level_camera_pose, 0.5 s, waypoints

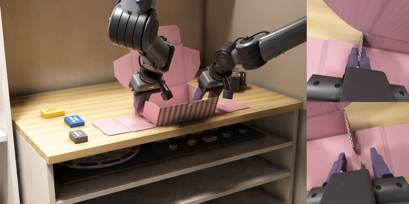R 162 487 1612, -29 80 53, 88 0 48, 54. L -50 483 1546, -27 84 48, 87 0 50, 7. Base. Camera 527, 0 29 96, 100 1 0
R540622653471580553588500548054 L487621636473584548587500550007 B500500500

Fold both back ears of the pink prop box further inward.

R541622652 L489623634474585546587500550000
